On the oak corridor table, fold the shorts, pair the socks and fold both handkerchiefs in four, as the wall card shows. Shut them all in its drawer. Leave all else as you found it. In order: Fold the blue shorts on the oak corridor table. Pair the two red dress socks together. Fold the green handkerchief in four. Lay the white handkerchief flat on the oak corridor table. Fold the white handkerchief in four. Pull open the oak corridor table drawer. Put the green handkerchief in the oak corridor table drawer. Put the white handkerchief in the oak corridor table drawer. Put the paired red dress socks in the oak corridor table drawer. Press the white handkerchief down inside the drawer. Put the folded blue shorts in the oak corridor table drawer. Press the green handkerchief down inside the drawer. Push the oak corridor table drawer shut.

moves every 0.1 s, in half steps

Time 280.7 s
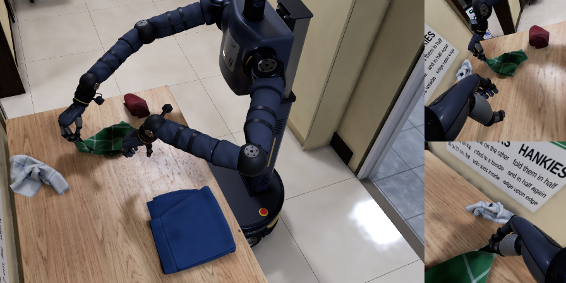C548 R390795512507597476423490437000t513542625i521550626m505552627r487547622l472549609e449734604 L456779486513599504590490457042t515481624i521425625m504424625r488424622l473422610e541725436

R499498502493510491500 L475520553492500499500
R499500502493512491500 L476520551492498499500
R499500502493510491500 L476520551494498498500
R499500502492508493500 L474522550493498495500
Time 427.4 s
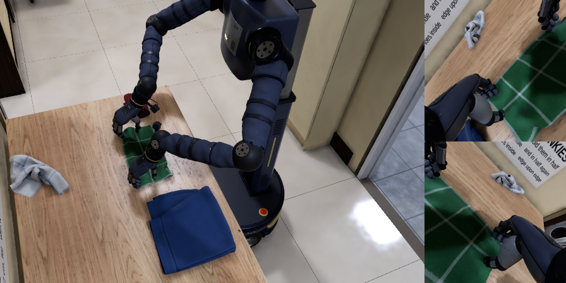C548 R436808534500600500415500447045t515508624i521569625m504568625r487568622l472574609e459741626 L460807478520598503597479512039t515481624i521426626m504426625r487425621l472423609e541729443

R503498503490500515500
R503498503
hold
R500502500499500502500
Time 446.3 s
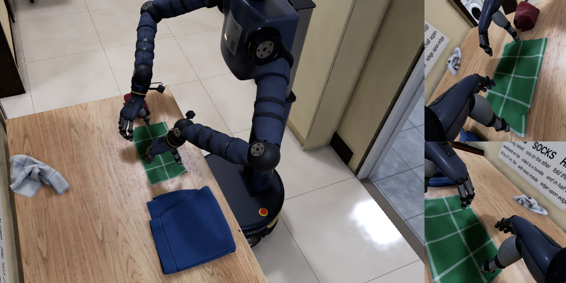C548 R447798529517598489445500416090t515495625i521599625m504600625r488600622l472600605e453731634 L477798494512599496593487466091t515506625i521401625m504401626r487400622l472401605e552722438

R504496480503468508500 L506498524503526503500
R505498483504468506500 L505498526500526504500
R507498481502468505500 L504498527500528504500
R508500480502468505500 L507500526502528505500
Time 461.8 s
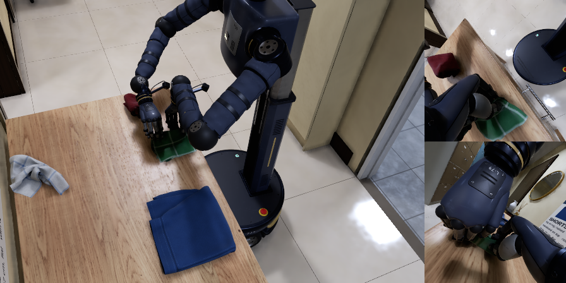C548 R468800525523587456530450419000t515538624i521551626m504552624r487547622l472549609e467750637 L490800534516584449535447423000t513464624i518448625m502450626r487452622l472451609e509730463

R484524535 L484524535
R485522537 L485522537
R485518537e507500522 L485518537
R486514535e505498521 L486514535
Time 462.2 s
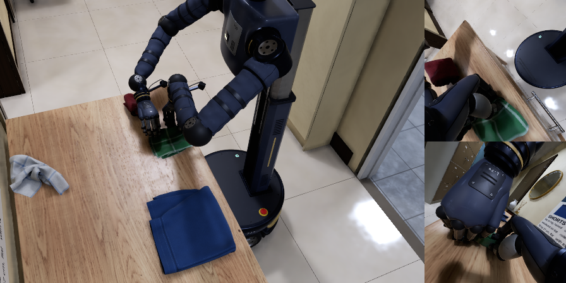C548 R465804533523587456530450419000t515538624i521551626m504552624r487547622l472549609e470751642 L486804542516584449535447423000t513464624i518448625m502450626r487452622l472451609e505734470

R487510529e504498517 L486510531
R489508522e504500512 L489506522
R492504514e501498509 L494502515
R497502507 L499500508
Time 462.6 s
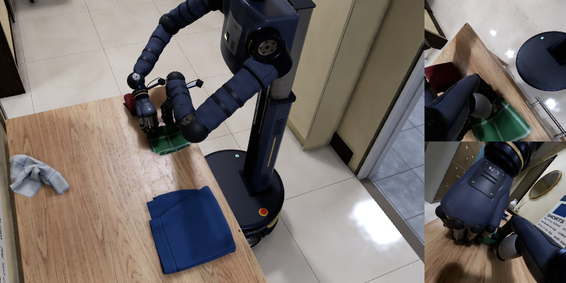C548 R463805537523587456530450419000t515538624i521551626m504552624r487547622l472549609e470751645 L485805546516584449535447423000t513464624i518448625m502450626r487452622l472451609e502736475

R500500504 L499500504
hold
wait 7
Rt503528487i498480491m501494497r500501500l500501500 Lt505469486i501517493m503510495r500500499l500499500
R499498502t502515494i499495498m501502499r500507500l499508501 L499498502t504483493i502505497m502500498r500493500l498494501
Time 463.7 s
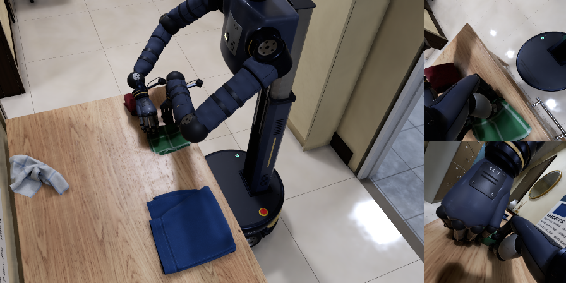C548 R463805537523587456530450419000t515538624i521551626m504552624r487547622l472549609e470751645 L484805546516585449535447423000t514464624i519448625m503450626r487452622l472451609e502736476

Rt500495500i500510500m500512501r499517501l499515501 Lt502503499i502488501m501489500r500486500l499484501
R497498503t500485501i500517500m500514500r500518500l500521500 L499498504t500513500i500483500m500486499r500476501l500479500
R497498503t500482502i500518500m500515501 L499498504t500517501i500483500m500482500r500483500
R499498504t500488501i500512499r501508499l501508499 L499498504t500512501i500490500m500488500r500492499l501492499
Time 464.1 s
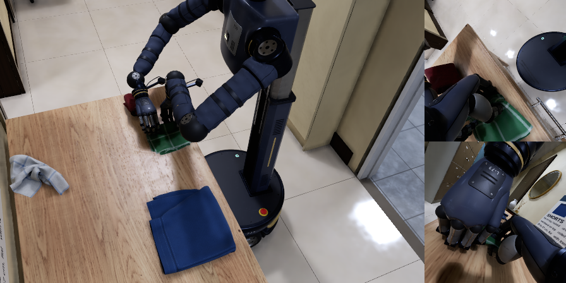C548 R462805538523587456530450419024t515527624i521566626m504566625r487565622l471569610e470750646 L484805547516585449535447423024t515473624i521433625m504435625r487431623l471431610e502736476

Rr500506500l501504499 L501498503t500504500i500497500m500495500r500498499l501496499
R501498503r500504500 L501498503l501498500
hold
hold
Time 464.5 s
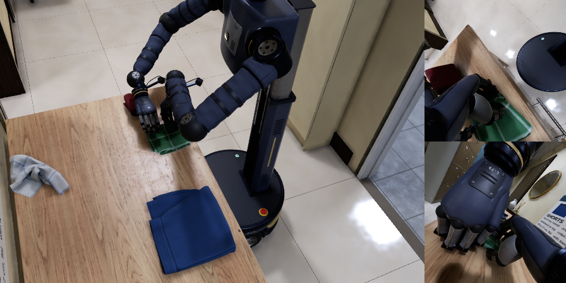C548 R462805539523587456530450419033t515523624i521571625m504571625r487571622l472573609e470750647 L484805547516585449535447423033t515477624i521430625m504430625r487429622l473427609e501736477

R501500498t500501500
hold
R500500500
hold
R497494507t499491500i500508500m500509500r500509500l500509500 L497494507t500508500i500491500m500491500r500491500l500491500
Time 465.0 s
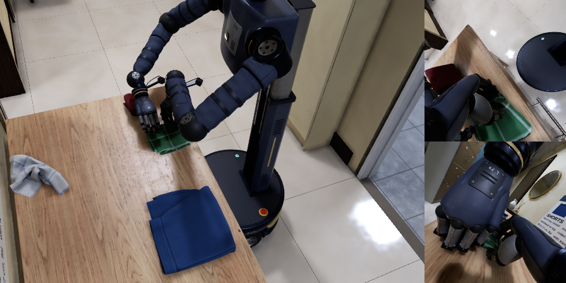C548 R462805538523587456530450419032t516523624i521571625m504571625r487571622l472573609e470750646 L484805547516585449535447423033t515477624i521430625m504430625r487429622l473427609e501736477

R493484517502500501500 L493484519504500501500
R488472525506500502500l500506500 L489472528507500503500t500507500
R485464533509502504500t500497500l500502500 L489464528511498504500
R485456533513504505500 L491458522517496507500
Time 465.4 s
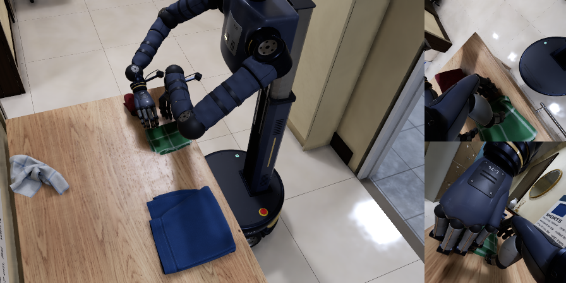C548 R460800544522589459530454417049t514515624i521579625m504579625r487579622l472582609e468746652 L482800553514587453536451420049t515485624i521421625m504421625r487420622l473418609e500735478

R484448530517506507500 L498454516524492511500
R483448521519510507500e468438526 L503454510527490513500e522492459
R483456517519512507500e470440521 L505460504527488513500
R483464515516516504500 L501466496523486513500
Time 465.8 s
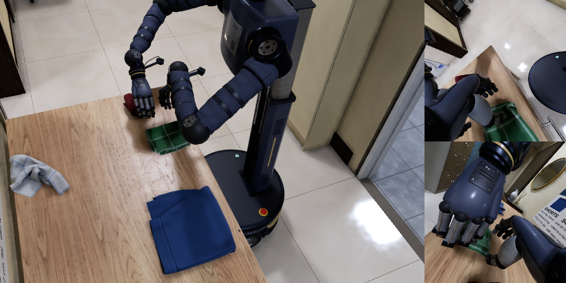C548 R456790549515594470527467410050t515514624i521579625m504580625r487579622l472582609e463733658 L482791556509595471545470416050t515485624i521421625m504421625r487420622l473418609e504733471

R483470515512522502500 L502472490515480510500
R482474514510528502500 L505476483510476506500
R480474512508530501500 L506478474509474505500
R479476509507530503500 L506478462509474505500
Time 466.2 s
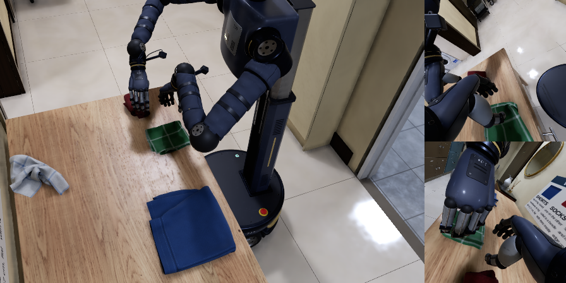C548 R452784553508597475509474404050t515514624i521579625m504580625r487579622l472582609e461725662 L482785553507598482560481422050t515485624i521421625m504421625r487420622l473418609e511734464

R480478507507530503500 L507478454510474506500
R481480505508528501500 L511480444510474506500
R477482504508528501500 L511482433509474505500
R476484501508530501500 L512486425509476505500
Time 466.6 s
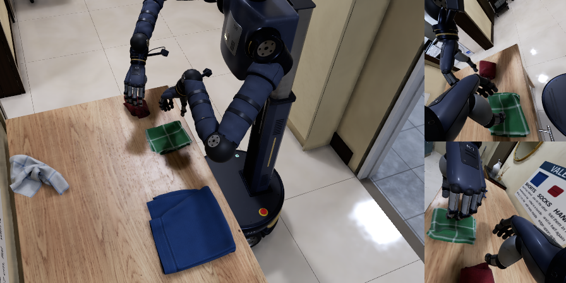C548 R447780554501598480489480403050t515514624i521579625m504580625r487579622l472582609e460721664 L484781541505599490575490435050t515485624i521421625m504421625r487420622l473418609e524732453

R475486499507530503500 L512488419509476505500
R475490499506528502500 L513492417509476505500e595460445
R477494498506526502500 L512494419509478505500e591454454
R483496495506522502500 L510496431507482505500
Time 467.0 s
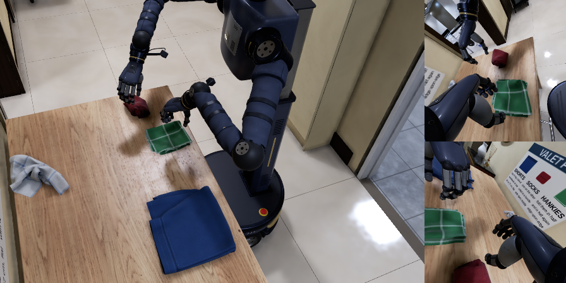C548 R442777554496599485469484406050t515514624i521579625m504580625r487579622l472582609e461724663 L486779524502600498586497448050t515485624i521421625m504421625r487420622l473418609e544724441

R487498495504516501500 L508498447503488503500
R491500496502508501500 L504500467501492503500
R496500500502504501500 L501500486
hold
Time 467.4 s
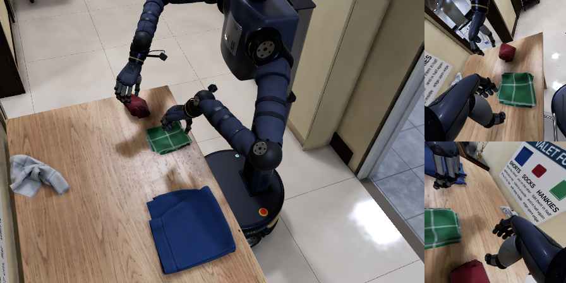C548 R440777553495599487462486409050t515514624i521579625m504580625r487579622l472582609e460725661 L487778516500600499589500454050t515485624i521421625m504421625r487420622l473418609e553720438

R501500498
hold
hold
R499500502e497492501 B504500501
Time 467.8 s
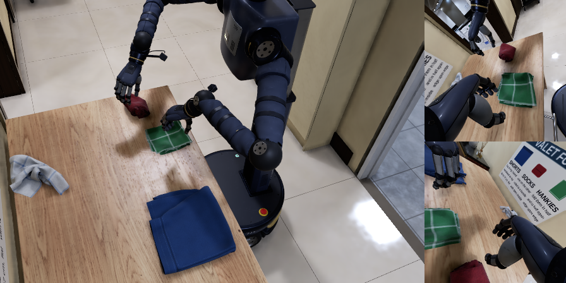C548 R440777553494599487462486409050t515514624i521579625m504580625r487579622l472582609e460725661 L487778516500600499589500454050t515485624i521421625m504421625r487420622l473418609e553720438

B517500501
B532500500
B541500499
B540500499
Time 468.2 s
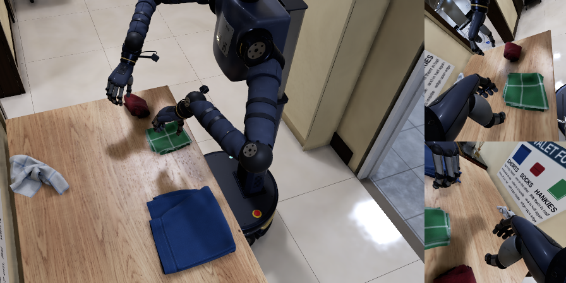C548 R429777550494599487462486409050t515514624i521579625m504580625r487579622l472582609e449724658 L477778513500600499589500454050t515485624i521421625m504421625r487420622l473418609e542720434

R498502499 B531500500
B515500500
hold
hold
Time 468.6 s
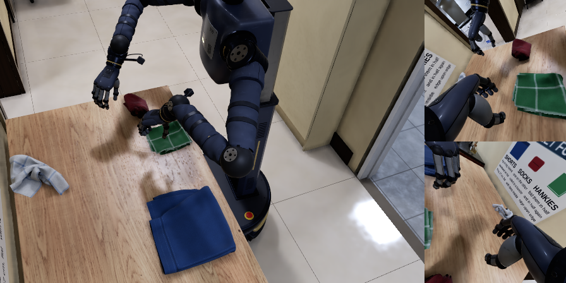C548 R420778547495599487462486409050t515514624i521579625m504580625r487579622l472582609e441724655 L468779510500600499589499454050t515485624i521421625m504421625r487420622l473418609e534720432

hold
hold
hold
hold
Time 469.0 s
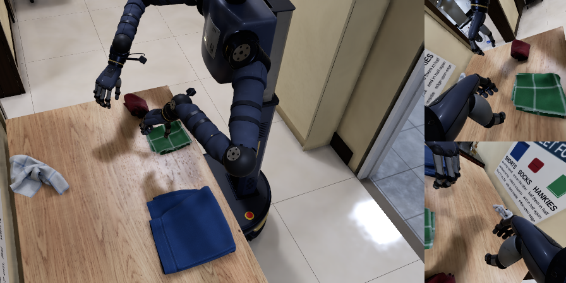C548 R421778547495599487462486409050t515514624i521579625m504580625r487579622l472582609e441724655 L469779510500600499589500454050t515485624i521421625m504421625r487420622l473418609e534720432

hold
hold
hold
R494502500500502500500 L479504488501496503500
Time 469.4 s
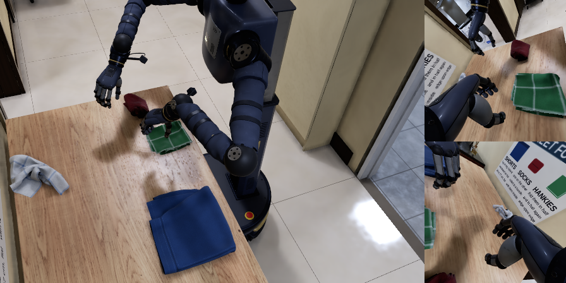C548 R421777547494599487462486409050t515514624i521579625m504580625r487579622l472582609e441724655 L469778510500600499589500454050t515485624i521421625m504421625r487420622l473418609e534720432

R489502500 L461508474502494505500
R486500499500504500500 L446510462502490507500
R484500498500504500500 L436510456503488510500
R483502500497506501500 L430510453504486512500
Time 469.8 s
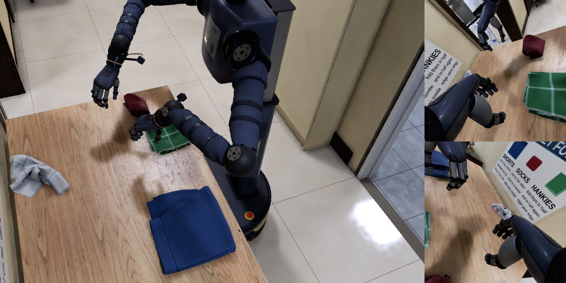C548 R418777547494599487459486410050t515514624i521579625m504580625r487579622l472582609e441725655 L458780503495600501592505460050t515485624i521421625m504421625r487420622l473418609e534720432

R483502500497506501500 L429512451502486511500
R482502502500506500500 L429512451502486511500
R481500499500504500500 L428512453502488511500
R481500499499504502500 L431512452502488511500e481506505
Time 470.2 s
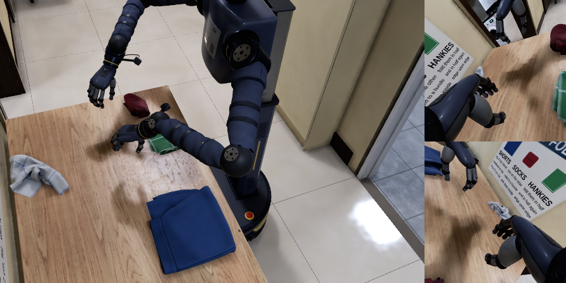C548 R415778547494599487456485411050t515514624i521579625m504580625r487579622l472582609e441725654 L443783493487599502594513469050t515485624i521421625m504421625r487420622l473418609e532722433

R481502499497506501500 L431512452504486512500
R483502500497506501500 L431512452504486512500
R483502500500506500500 L430512453502486511500
R483502500500506500500 L428512453502486511500
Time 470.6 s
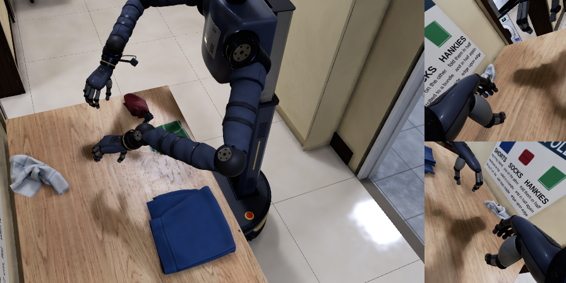C548 R411778547492599486452484414050t515514624i521579625m504580625r487579622l472582609e441726653 L427786482479598502596521479050t515485624i521421625m504421625r487420622l473418609e527724435

R481502499 L428512453503486510500
R483502500499504502500 L431512452503486510500
R483500500499506502500 L430512453502488511500
R485502500498506499500 L437512458502488511500
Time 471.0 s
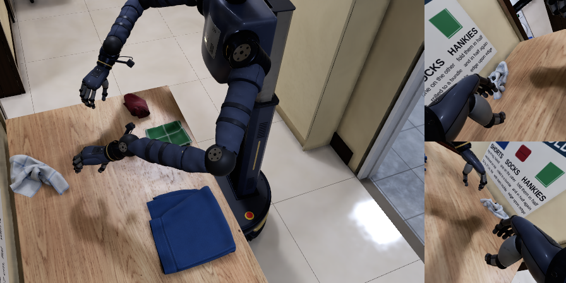C548 R407778547491599486449483415050t515514624i521579625m504580625r487579622l472582609e441726652 L412788472472596502595528489050t515485624i521421625m504421625r487420622l473418609e520729438

R485500500498504499500 L445508464503488510500
R489500500 L460506471502492507500e476508512
R494500500499502502500 L471504480500494506500e482502508
L487502490e491502505
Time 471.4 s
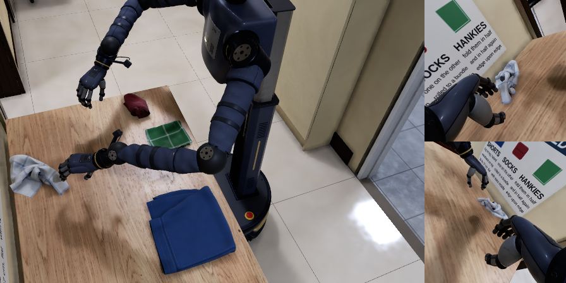C548 R404779547491598485447483417050t515514624i521579625m504580625r487579622l472582609e441727652 L402790466466594502594534496050t515485624i521421625m504421625r487420622l473418609e515730441

R500500500 L496500499e499504504
hold
hold
hold
R500498500
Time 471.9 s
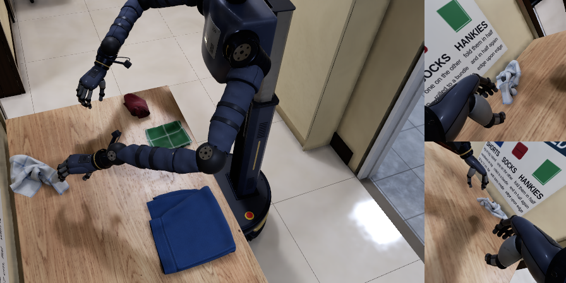C548 R404779547491598485447482417050t515514624i521579625m504580625r487579622l472582609e441727652 L401790466466594501594534496050t515485624i521421625m504421625r487420622l473418609e514731442

Re496502500 L500498500e501504496
Re495506502 Le501508492
Re495512502 Le501510492
Re495514502 Le501512492
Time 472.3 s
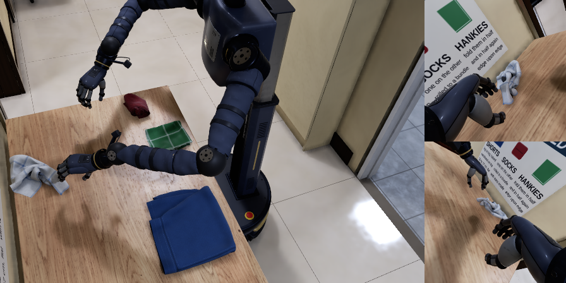C548 R404779547490598485447482417050t515514624i521579625m504580625r487579622l472582609e440728652 L401790466466594501594534496050t515485624i521421625m504421625r487420622l473418609e514732440

Re495518502 L502498501e504514491
Re495520502 Le502516490
Re493520502 Le502518490
Re493522502 L500500500e502522490
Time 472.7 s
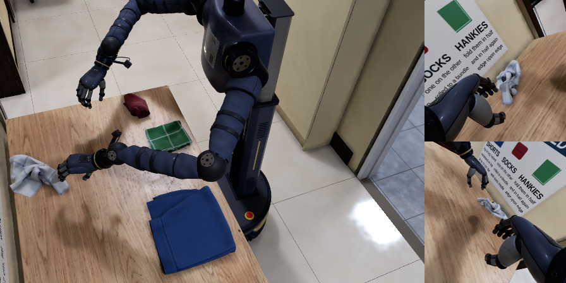C548 R404779547490598485447482417050t515514624i521579625m504580625r487579622l472582609e439732653 L401790466466594501594534496050t515485624i521421625m504421625r487420622l473418609e515736438

R500498500e493524502 Le502522490
Re493524502 Le501522492
Re494522500 Le501520492
Re496522500 Le500520494
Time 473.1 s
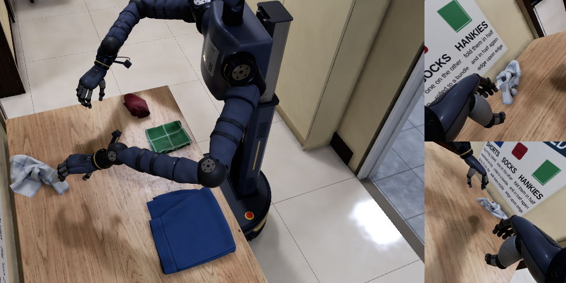C548 R404778547490598485447482417050t515514624i521579625m504580625r487579622l472582609e437737653 L401790466466594501594534496050t515485624i521421625m504421625r487420622l473418609e515741436

Re496520500 L500500500e500518494
Re496518499 L500500500e500516496
R500500500e496514499 Le501516496
Re496510499 L500500500e501512498
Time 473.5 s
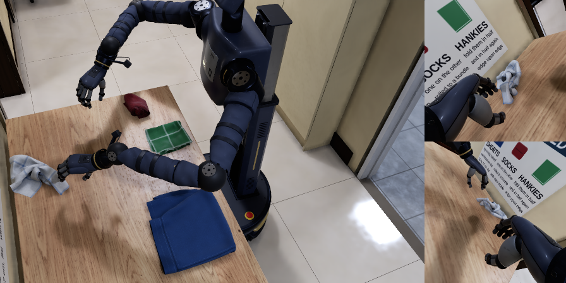C548 R404779547490598485447482417050t515514624i521579625m504580625r487579622l472582609e437741653 L401790466466594501594534496050t515485624i521421625m504421625r487420622l473418609e515745435

R502502501 Le501510498
hold
hold
hold
hold
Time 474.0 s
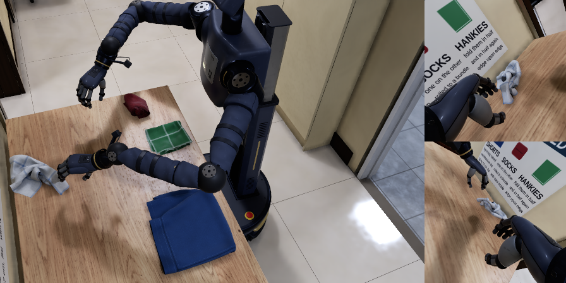C548 R404779547490598485447482417050t515514624i521579625m504580625r487579622l472582609e436742653 L401790465466594501594534496050t515485624i521421625m504421625r487420622l473418609e516746435

L496506500499508497500t500494500i500505500m500505500r500505500l500504500
L490510498496516494500t500488500i500512500m500512500r500512500l500511500
L484512496492522493500t501492500i500504500m500502500r500506500l500506500
L484514496490526492500t500499500i500502500m500502500l500501500
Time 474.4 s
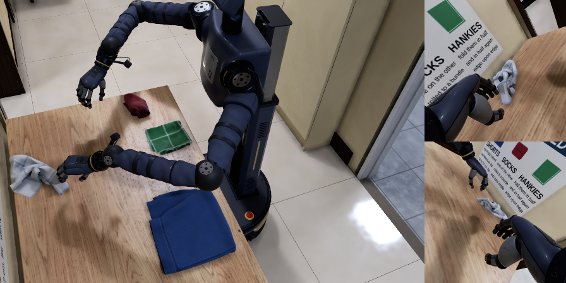C548 R404779547490598485447482417050t515514624i521579625m504580625r487579622l472582609e436742653 L400792465469595502594531486033t515477624i521429626m504429625r487429622l472426609e513743436

L483514493488528491500t500498500i500504500m500504500r500503500l500504500
L481514493488530491500m500505500l500504500
L481514493490530492500m500504500
L483514495491530490500t501492498i500505498m500502499l500501500
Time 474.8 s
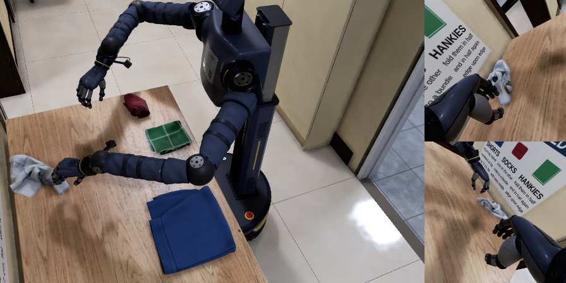C548 R404779547490598485447482417050t515514624i521579625m504580625r487579622l472582609e436742653 L396795464476597500590523464028t515475624i521433626m504432625r487431622l472429610e506740438

L483514495490528492500t501482495i500510497m500505498l500501500
L482516497488528491500t500499500i500501500m500501500
R500500500 L483516495488530491500t500498500i500501500m500501500
L483514495490530492500t499510503i500494502m500498501
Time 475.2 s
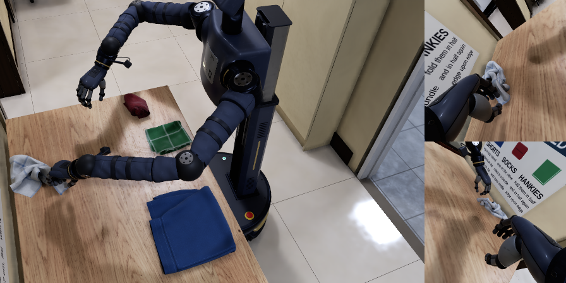C548 R404779547490598485447482417050t515514624i521579625m504580625r487579622l472582609e436742653 L392798463482598497582513444017t516468623i521437624m504434625r487432622l472430610e497743444

L484514496490526492500
L486512497492522493500i500496501
L490508498493518495500
L494506500495512496500
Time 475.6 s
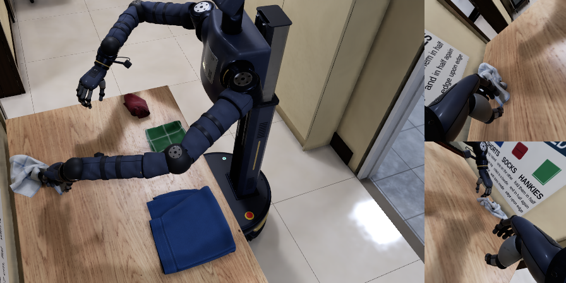C548 R404779547491598485447482417050t515514624i521579625m504580625r487579622l472582609e436742653 L390801462487599495571506430025t515473624i521433626m504433625r487432622l472430610e489744451

L496502499
hold
hold
hold
L500506500
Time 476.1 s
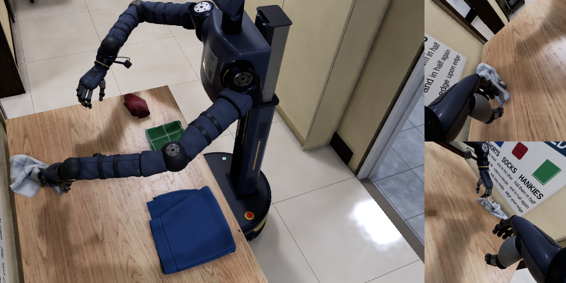C548 R404779547491598485447482417050t515514624i521579625m504580625r487579622l472582609e436742653 L389801462487599494570504428026t515474624i521433625m504433625r487432622l472430610e487743452

L500514500
L498522499
L498526499501500498500
L498524499
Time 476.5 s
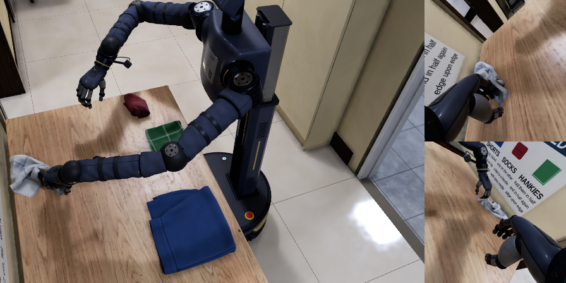C548 R404779547491598485447482417050t515514624i521579625m504580625r487579622l472582609e436742653 L389805462488599494570504429026t515474624i521433625m504433625r487432622l472430610e486745454

L498520499
L500514500502500501500
L500510500
L500508500
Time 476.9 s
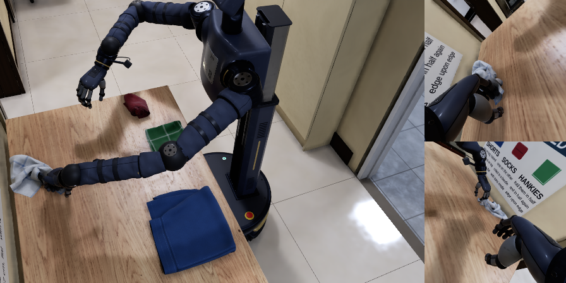C548 R404779547490598485447482417050t515514624i521579625m504580625r487579622l472582609e436742653 L389808462488599495570505428026t515474624i521433625m504433625r487432622l472430610e485747455

hold
hold
L499508502t500495500i500505500m500504500r500505500l500505500
L497508503
L496508505t500494500i500506500m500505500r500505500l500506500
